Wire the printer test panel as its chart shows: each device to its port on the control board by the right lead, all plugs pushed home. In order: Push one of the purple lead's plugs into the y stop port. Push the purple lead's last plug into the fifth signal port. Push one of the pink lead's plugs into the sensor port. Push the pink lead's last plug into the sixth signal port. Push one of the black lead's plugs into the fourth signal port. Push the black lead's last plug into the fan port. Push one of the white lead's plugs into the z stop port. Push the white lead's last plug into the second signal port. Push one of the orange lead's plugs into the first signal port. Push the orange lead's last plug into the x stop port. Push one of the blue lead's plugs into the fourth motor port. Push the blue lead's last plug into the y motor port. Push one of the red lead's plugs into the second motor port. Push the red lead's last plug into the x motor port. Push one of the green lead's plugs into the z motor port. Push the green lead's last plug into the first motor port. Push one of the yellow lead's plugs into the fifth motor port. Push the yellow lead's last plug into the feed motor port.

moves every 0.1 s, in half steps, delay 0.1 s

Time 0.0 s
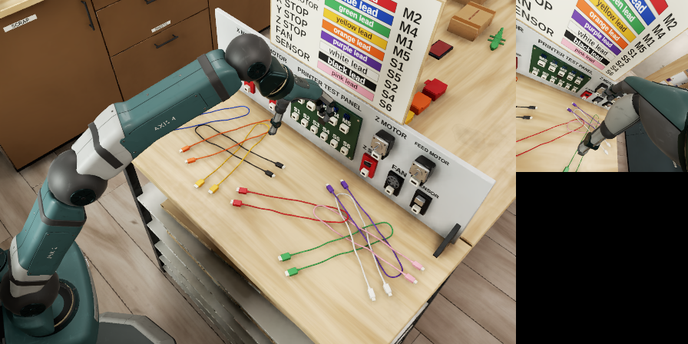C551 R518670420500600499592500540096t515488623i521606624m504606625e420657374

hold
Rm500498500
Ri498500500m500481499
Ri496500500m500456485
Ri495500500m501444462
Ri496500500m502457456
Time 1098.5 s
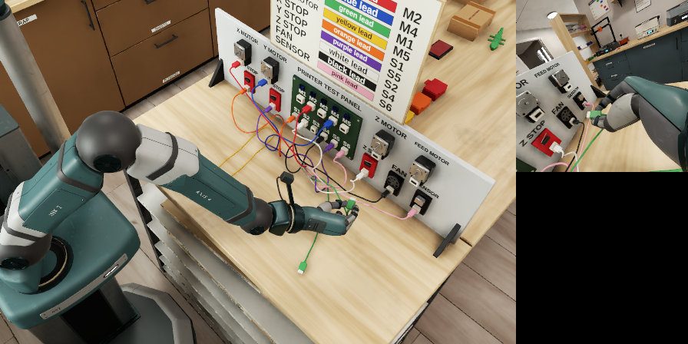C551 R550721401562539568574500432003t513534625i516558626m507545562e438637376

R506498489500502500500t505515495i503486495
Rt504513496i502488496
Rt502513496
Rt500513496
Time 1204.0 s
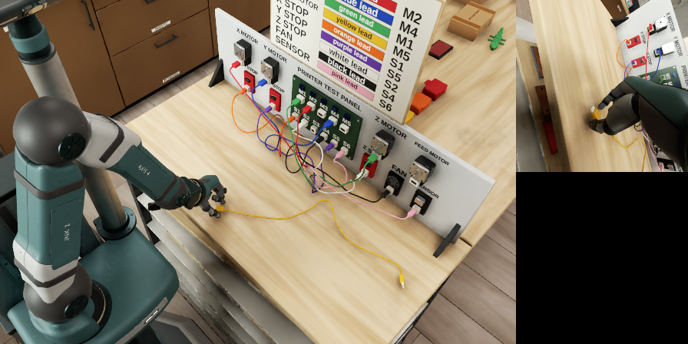C551 R471748419533594492526500597014t514528625i515569626m507544574e425618364

Rt500506500i501490499
Ri501490499
Rt500504500i501490499
Rt500505500i501489499
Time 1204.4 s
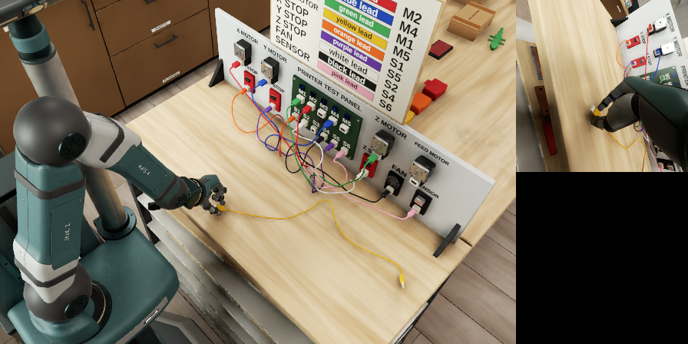C551 R471748420533594492526499597006t515534625i515565627m507544574e425618364

Rt500501500i501491499
Rt501505498i502490497
Rt501509497i502486495m500500497
Rt501512496i503484494
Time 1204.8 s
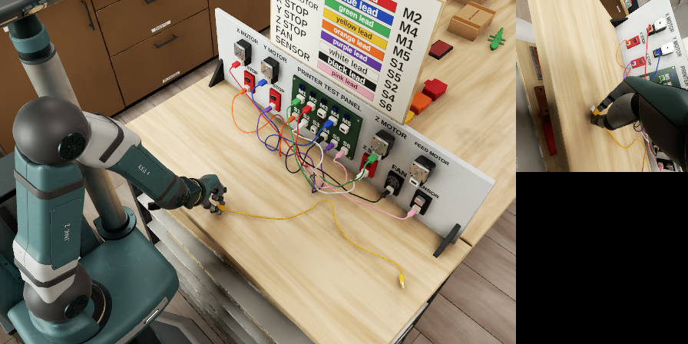C551 R471748420533594492526499597004t515535625i515563627m507544574e425618364

Rm500500497
Rm500500497
Rm500500497
Rm500500497
hold
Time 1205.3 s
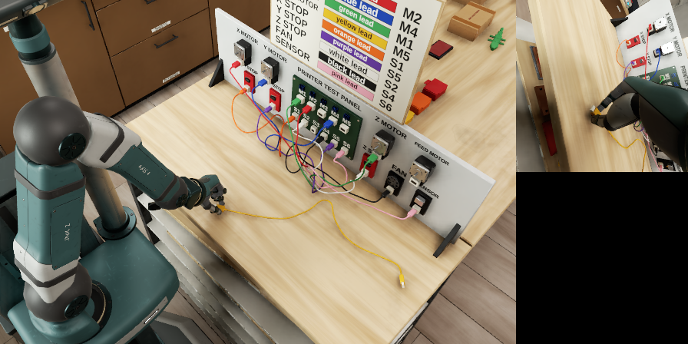C551 R471748420533594492526499597002t515536624i515562626m507544569e425618364

R499508496498502502500t501510497i502486496m500500497
R502510498500508508500t501508498i502487497m500500497
R506510499501518516500t501507498i502489497m500500497
R509512504505528523500t501507498i502490498m500500497
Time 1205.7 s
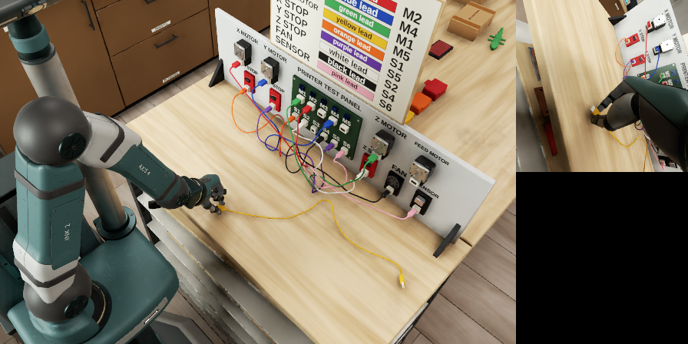C551 R471748420531595492528499596003t515536625i515561626m507544566e425618364

R513512505508534527500t501507498i501492498m500500499
R516512507510538527500i501493498
R516512509511538524500t502509498m500500502
R518512508513540524500
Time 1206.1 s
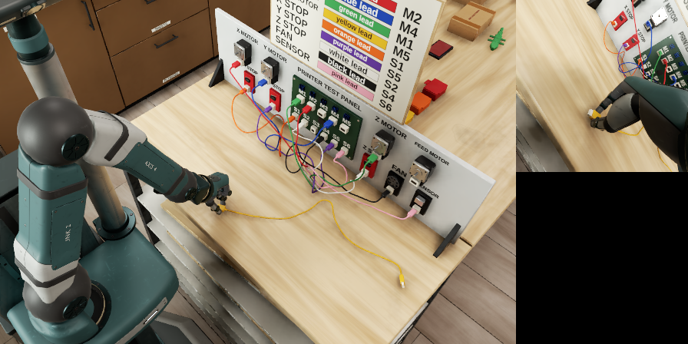C551 R473748421513599492549500587005t512530625i516556625m507544564e427619365

R518512508517540521500i501497499m500500502
R516512509518540519500
R516514507520540516500m500500501
R516514507522540516500
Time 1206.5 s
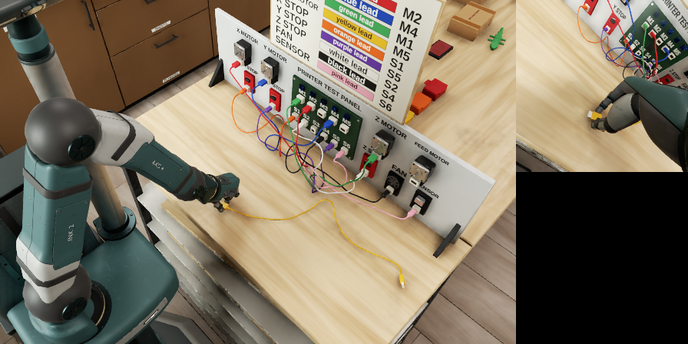C551 R475748423494600503573502568006t510529625i517556625m507544566e429620366

R517514504525540513500i500497499m500499501
R517514504527540512500t505511498
R517516502527538511500
R519518502529538510500
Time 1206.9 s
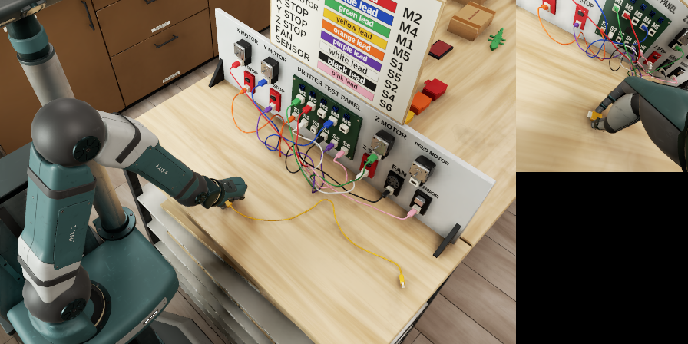C551 R478748425487597522589502545006t510529625i516556625m507544567e430620366

R519518502530536508500
R518520500532536507500
R520520500534534505500
R520520498537532502500
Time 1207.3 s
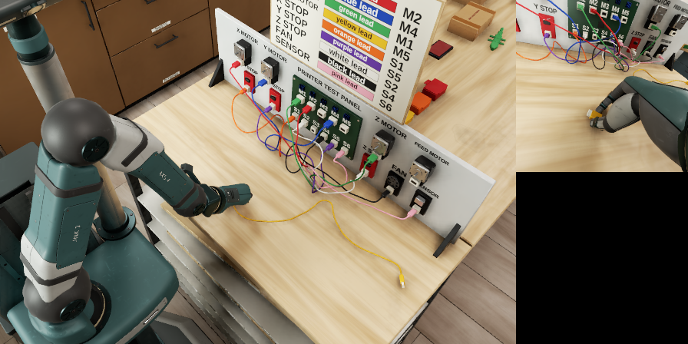C551 R481748425488590542597502524005t514530626i516557625m507543568e433622367

R521520495537530502500
R523520493539528500500
R525520493538526498500
R525520491538524498500
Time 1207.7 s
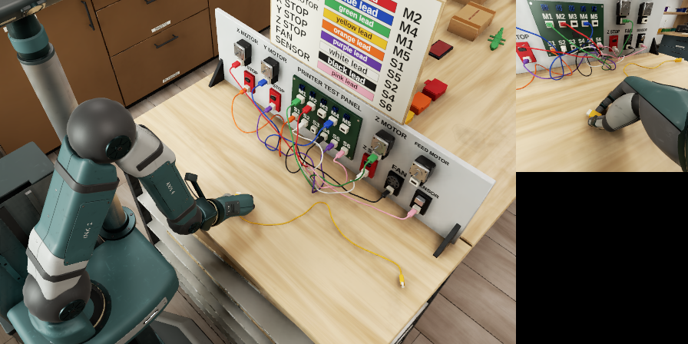C551 R484748426498575566600501503005t518530626i516556625m507543568e440626372

R525518491540522497500
R523518491540520495500
R523518491538516494500
R517516494528512496500
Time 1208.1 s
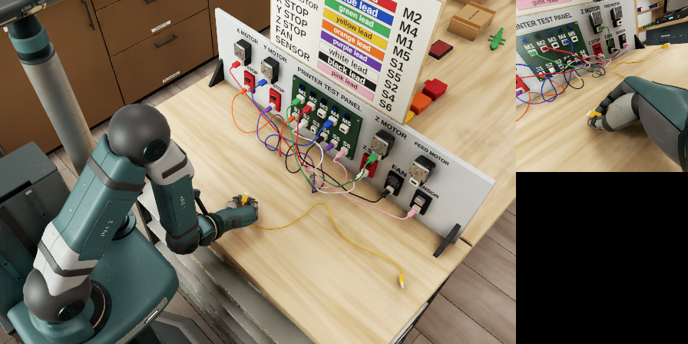C551 R489749425512550586599500486005t518529626i517555625m507543568e450636379

R511514495516506499500
R507512496
R506510499502502500500
R506510499
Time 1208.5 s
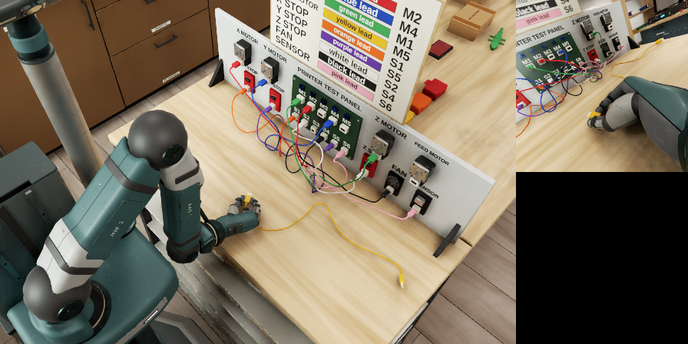C551 R491750425516540590598500482006t519528626i517554624m507543567e456643383

hold
Rt497514496i500497499m500500501
Rt498522494i501491497
R504508499t499530490i502483493m500501499
R507494503t499532488i503481491m500500497
R510480506
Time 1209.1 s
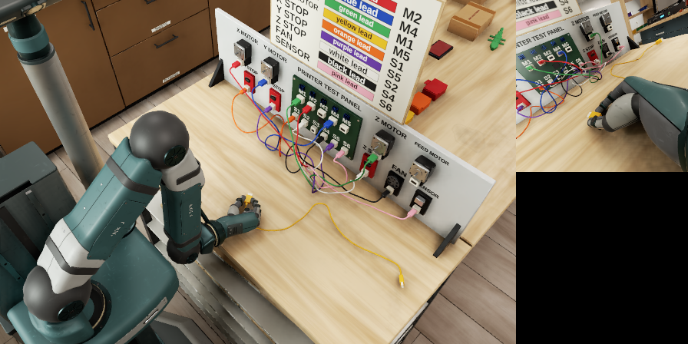C551 R491749425517539591598499482005t518529626i516554624m507544568e456644383

R515462511i504479490m500500497
R513454514t502521493i503484493
R514458515498500500500t503513496i501489496m500501498
R513468514i501488495
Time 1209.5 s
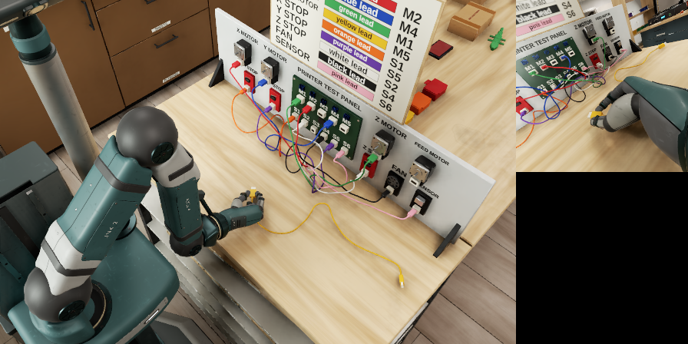C551 R494743427517540590598500482003t515532625i517557625m507544564e452637379

R510482508500500500500
hold
R500498500
hold
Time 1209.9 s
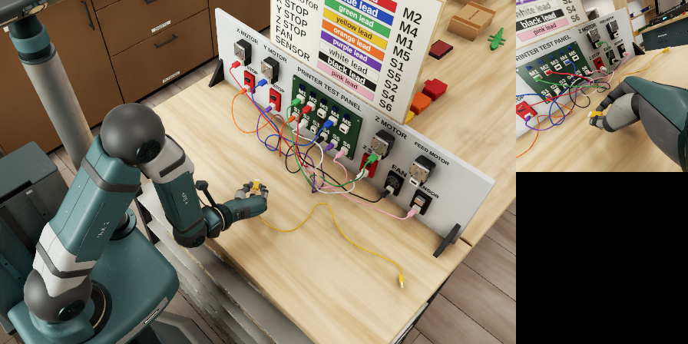C551 R496739429516540590598500482004t516532625i516558625m507545563e448633377

hold
B495500500
B487500500
B478500500
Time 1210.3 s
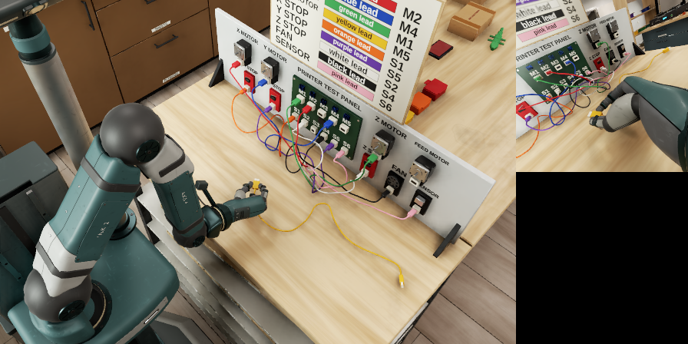C551 R495739429516540590598500482004t516532625i516558625m507545563e448633377

B469500500
B461500500
B453500500
B445500499
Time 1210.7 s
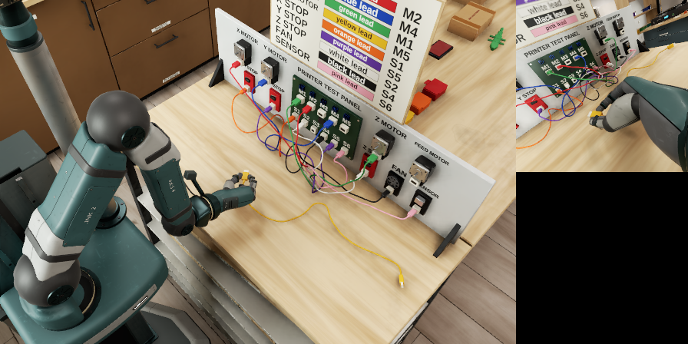C551 R488739436516540590598500482004t516532625i516558625m507545563e439633386

B439500499
Rt503513497i502487496 B435500500
B432500500
B429500499
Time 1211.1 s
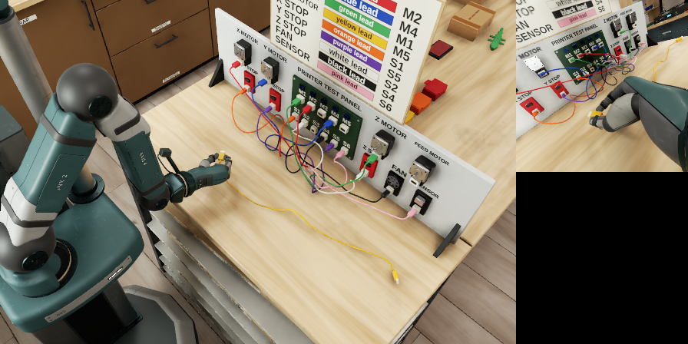C551 R469739455516540590598500482004t517532625i516558625m507545563e422633403

B427500499
B428500500
B429500500
B432500500
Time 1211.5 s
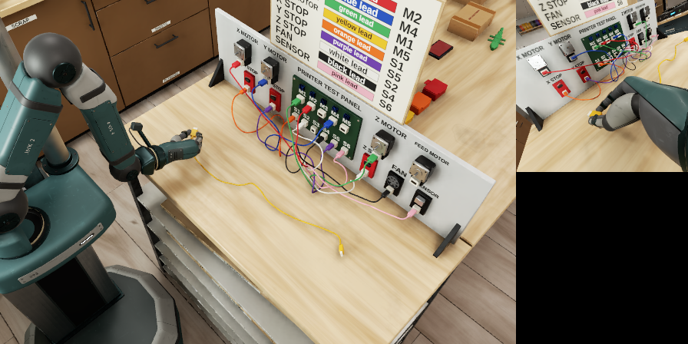C551 R449739477516540590598500482004t518532626i516558626m507545563e401633425

B435500499
B441500499
B446500500
Rt500513496 B453500500
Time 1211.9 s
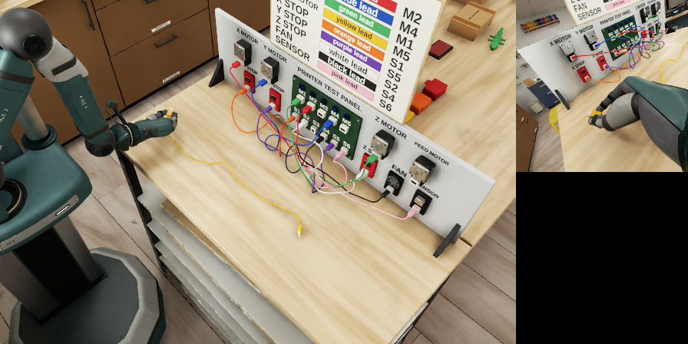C551 R430739497517540590598500482004t518532626i516558626m507545563e382633445

B461500500
B470500500
B479500500
B488500500
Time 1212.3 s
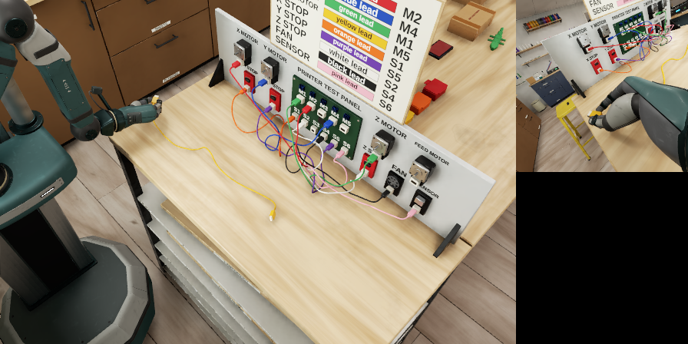C551 R419739508517540590598500482004t518532625i516558626m507545563e370633457

hold
Ri503486495
hold
hold
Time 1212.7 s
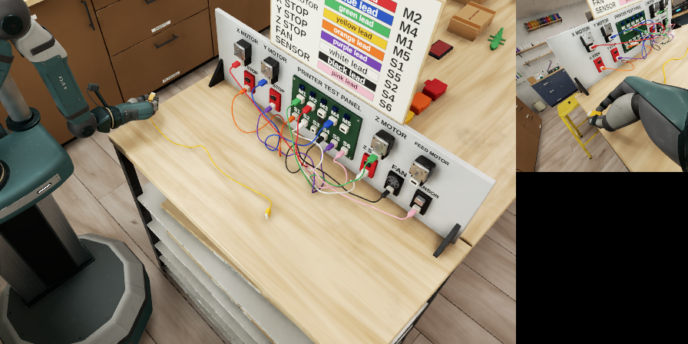C551 R416739511517540590598500482004t518532625i516558626m507545563e368633459

R515490493500504500500
R532480485500508500500t500513496i501485494
R552468476502512500500i501484494
R565462470500514500500t500514496
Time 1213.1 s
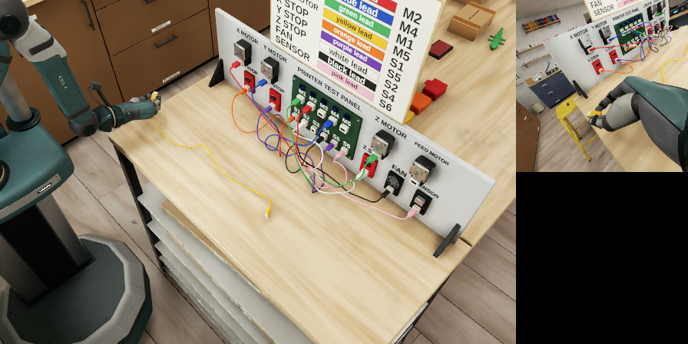C551 R419737510519540590598500479004t518532625i517557626m507545563e368632457

R572458464500516500500i503485494
R573458458500516498500t501516496i503484494
R573464449500518498500t501515496i503486494
R571470442500518500500
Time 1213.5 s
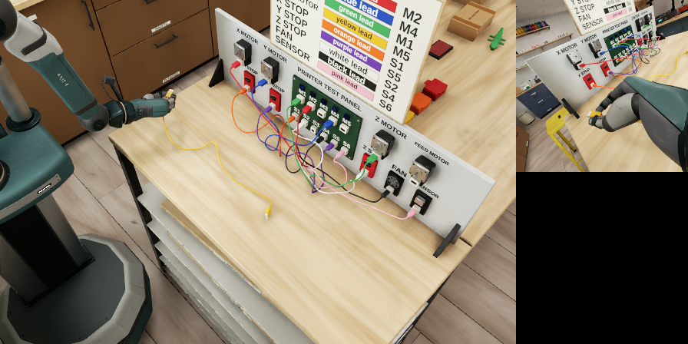C551 R433728503528539587595500469005t518531626i516557625m507545563e366627449

R568474438500518500500t501518495i502483493
R568476436500518500500t501520494i502481492
R568476434500518500500t501523492i503479490
R568476434500518500500t502525491i505476489
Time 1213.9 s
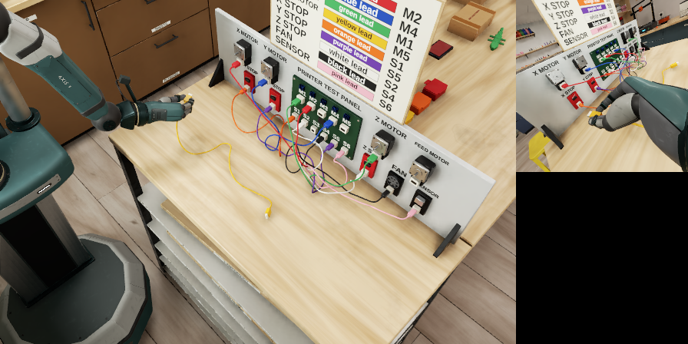C551 R448723492539539583590500457004t518531626i516557625m507545563e367626443

R566476435500518500500t502527490i505474488
R568478434500516500500t502528489i504473486
R568480434500516498500
R568482434500516498500i505474487
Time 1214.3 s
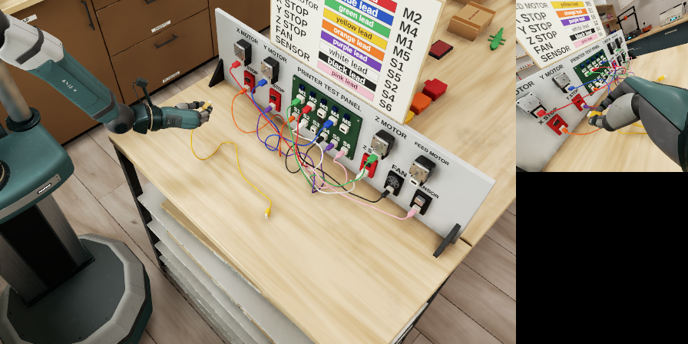C551 R463718479549539578585500447004t518532626i516556625m507545563e368625438

R567486432500516500500
R567490432500516500500
R567490432500514500500
R569488432500514500500
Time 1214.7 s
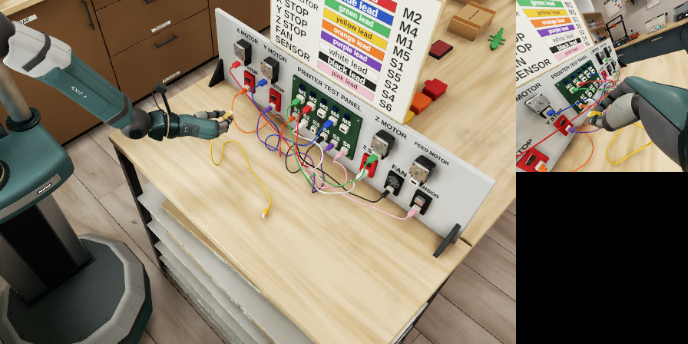C551 R477715466557539572578500438004t518532625i516556625m507545563e372627434

R567490432500514500500
R567490430500514500500
R567492430498512500500
R569490432498512498500
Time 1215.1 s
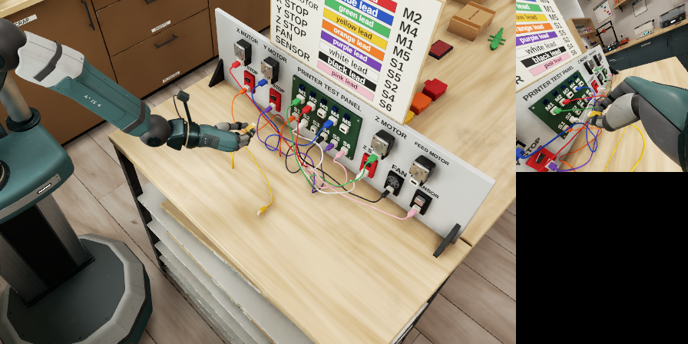C551 R492713453564539566572501431004t518532625i516556625m507545563e378631430

R570492436500512498500
R572494437500510500500
R575496441500510500500
R574498447500508500500
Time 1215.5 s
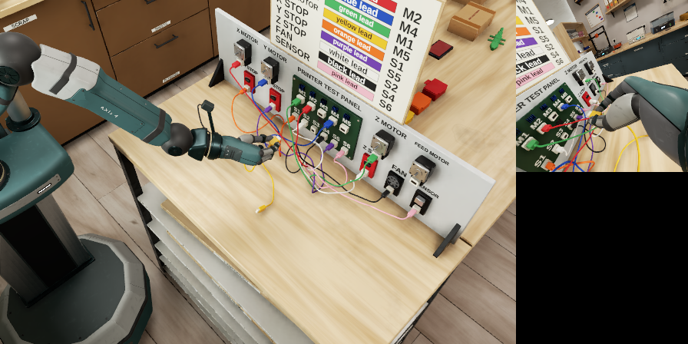C551 R508711440569539561567500425004t518532625i516556625m507545563e385636426

R570498462500506500500
R559498481
R549500502500500498500
R542500513500498498500
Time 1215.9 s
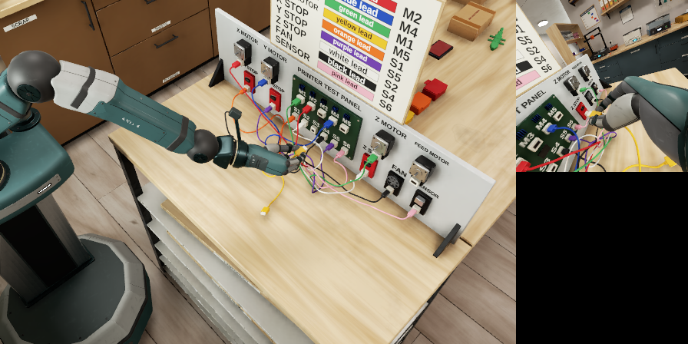C551 R521711433571540558564500423004t518532625i516556625m507545563e392644424

R535500521500498500500t501525491i504476488
R529498520500498500500t501517495i503483493m500501499
R515500511t500514496i502487495
R505500503i501486495
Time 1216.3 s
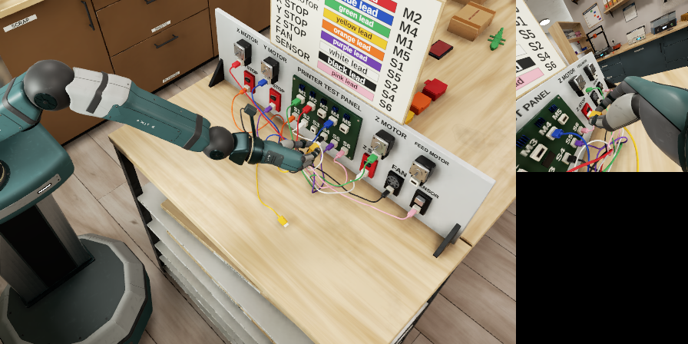C551 R530711437570539560565500424004t518532626i517556625m507545563e397650425

hold
hold
hold
hold
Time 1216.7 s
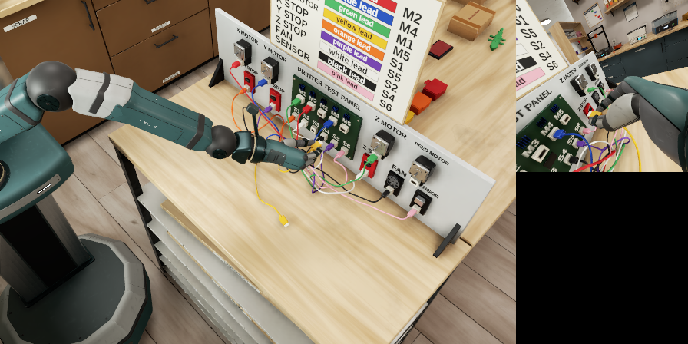C551 R531711437570539560565500424005t518531626i516557625m507545562e397651425

hold
R500500500500500500500
hold
hold
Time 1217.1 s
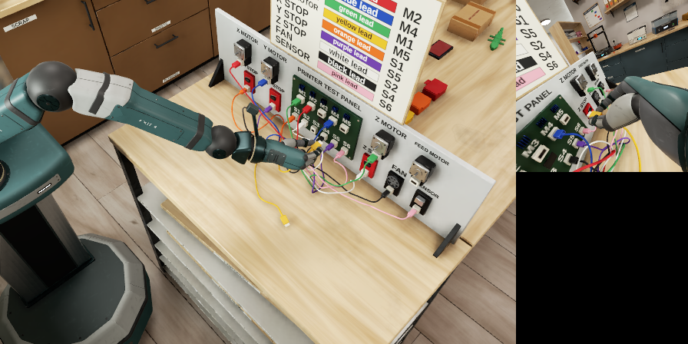C551 R531711437570539560565500424005t518531626i516557626m507545562e397651425

hold
hold
hold
hold
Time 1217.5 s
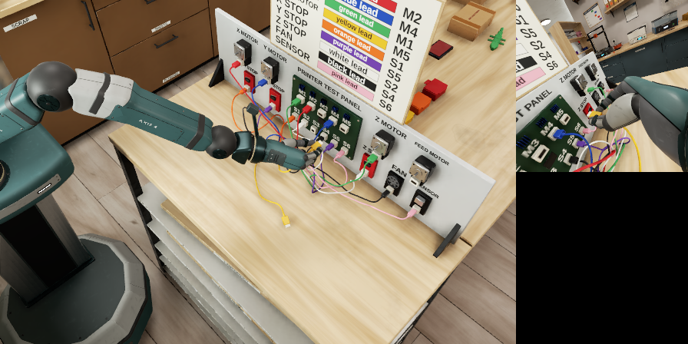C551 R531711437570539560565500424005t518531626i516557626m507545562e397651425

hold
hold
hold
R513502512498498500500
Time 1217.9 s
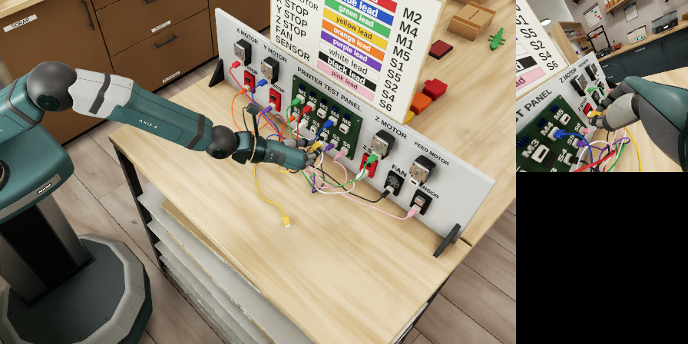C551 R531711437570539560565500424005t518531626i516557626m507545562e397651425

R527506523495494503500
R545510535491492506500
R550510542491492506500
R543506536493492504500t500516495i503484493
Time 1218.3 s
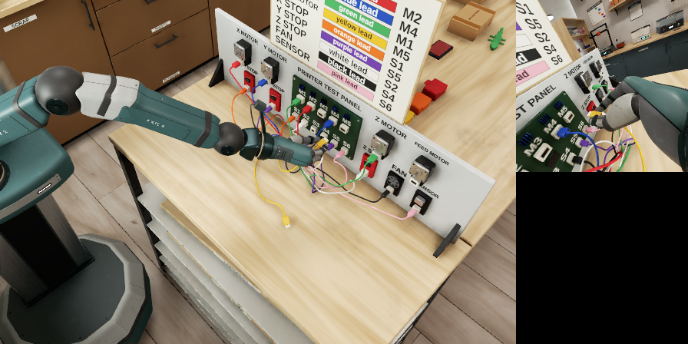C551 R536712442567543561568499426005t518531626i516557626m507545562e400656427

R532502526t500518494i503481492
R522500518498498500500t501521493i504479490
R518500515500498500500t500515496i503486495
R510498510
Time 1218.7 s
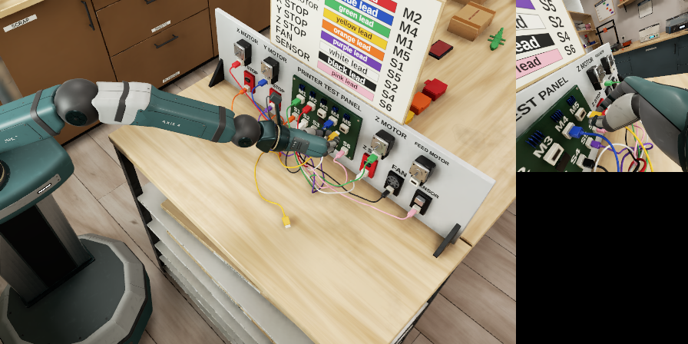C551 R543713448564546562570498429005t517531626i516556625m507545562e405666429

hold
R500498500
hold
hold
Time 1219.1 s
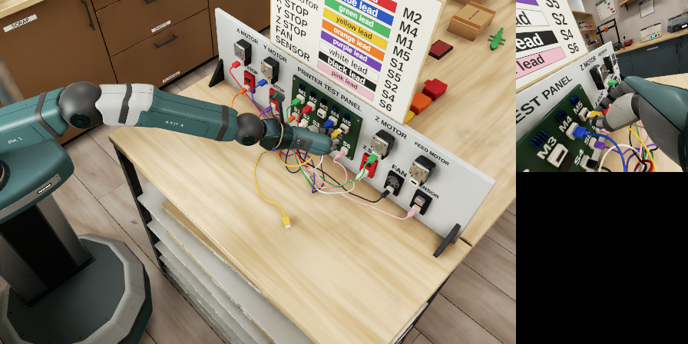C551 R545713450563547562571498430005t517531626i518556626m507545562e406668430

hold
R504500501t501514496i501487495
R509502502500500502500t501513496i500488495
R509504502t501513497i500489496
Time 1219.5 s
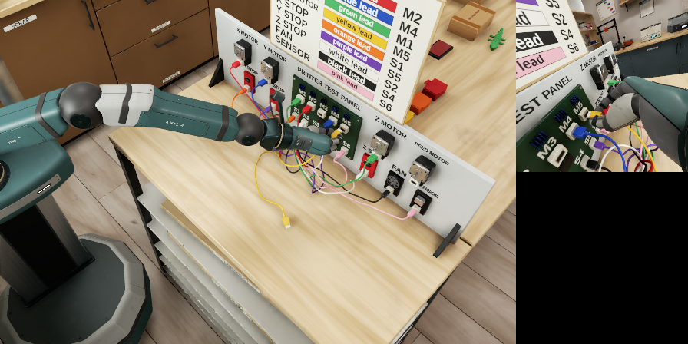C551 R545713450563546562571498430005t517531626i517557626m507545562e406669430

R504502501502500502500t501512497i501490496
R502500502
R502500502
R502500502i501491497m500500501
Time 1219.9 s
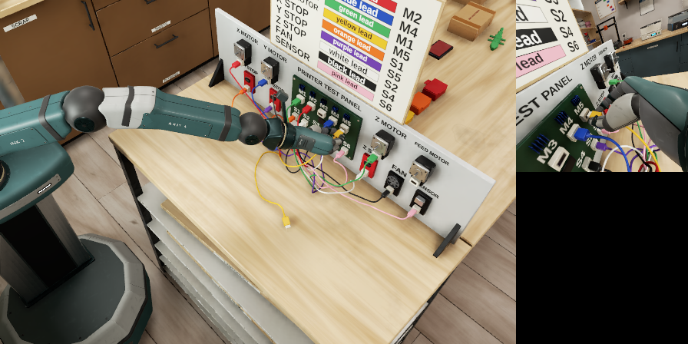C551 R547714450563547562571499429005t517531626i516557625m507545562e407671430

R502500502t500511497
hold
Rt501513497i502489496
Rt501514496i502487495
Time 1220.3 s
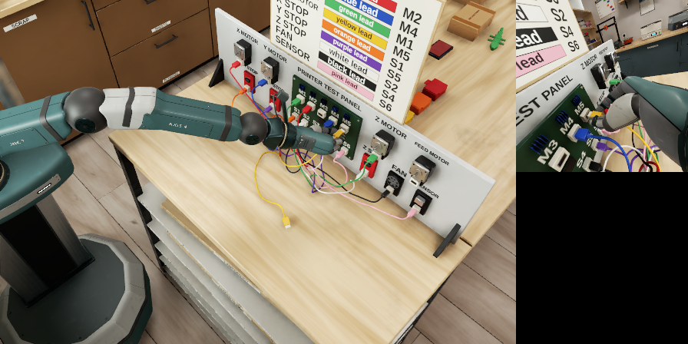C551 R547714450563547562571499429005t517531626i516557625m507545563e407672430

Rt502515496i503486495
Rt502517495i503485494
Rt502519494i503483493
Ri502482493
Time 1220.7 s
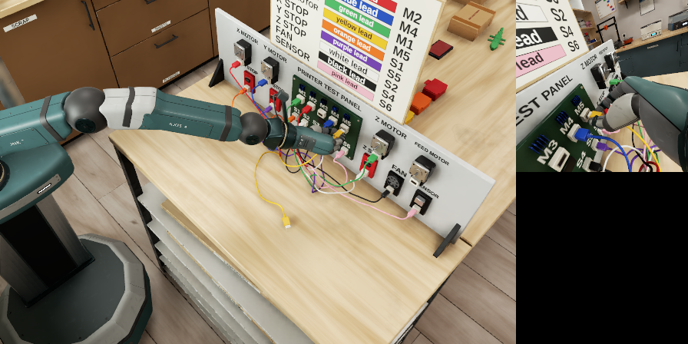C551 R547714450563547562571499429005t517531626i517557625m507545563e407672430

Rt503521493i503481492
R500498502500500502500
R501498504
R501496506502500502500i499480491
